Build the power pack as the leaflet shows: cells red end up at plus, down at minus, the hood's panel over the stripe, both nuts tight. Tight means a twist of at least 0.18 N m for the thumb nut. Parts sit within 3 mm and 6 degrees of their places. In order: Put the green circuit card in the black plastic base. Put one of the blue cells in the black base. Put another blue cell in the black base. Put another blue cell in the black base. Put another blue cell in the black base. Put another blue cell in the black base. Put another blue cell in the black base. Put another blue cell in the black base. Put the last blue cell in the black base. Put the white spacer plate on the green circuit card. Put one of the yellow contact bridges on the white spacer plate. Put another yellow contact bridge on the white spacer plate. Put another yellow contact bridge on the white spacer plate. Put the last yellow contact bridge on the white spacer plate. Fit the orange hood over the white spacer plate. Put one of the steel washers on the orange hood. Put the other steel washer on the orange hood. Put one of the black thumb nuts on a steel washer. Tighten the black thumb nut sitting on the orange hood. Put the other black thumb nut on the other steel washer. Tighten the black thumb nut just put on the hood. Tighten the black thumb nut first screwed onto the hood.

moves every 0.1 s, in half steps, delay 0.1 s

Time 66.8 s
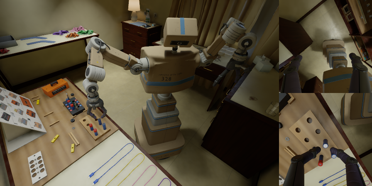C539 R446664386500600499599500512025t500479646i500520646e445576439 L632612408500600500403500475126t500575646i500426647e643552463

R500522504500498500500
R502524504
R502522504
R502516504
R500510502500500502500
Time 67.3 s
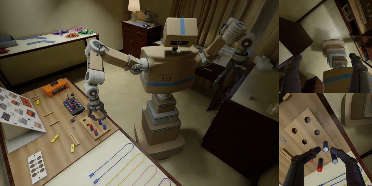C539 R446671386500600500599500513025t500479646i500520646e443579438 L632612408500600500403500475126t500575646i500426647e643552463

R502504502
hold
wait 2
Rt500504500i500496500
hold
Rt500504500i500496500
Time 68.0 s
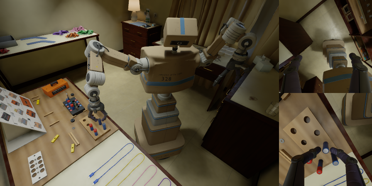C539 R446671386500600500599500513020t500482646i500518646e443580437 L632612408500600500403500475126t500575646i500426647e643552463

Rt500504500i500496500
Rt500504500i500496500
Rt500504500i500501500
R500490502t500505498i500490497
R500478502t500512495i500480491
R502454504t500517491i500470485
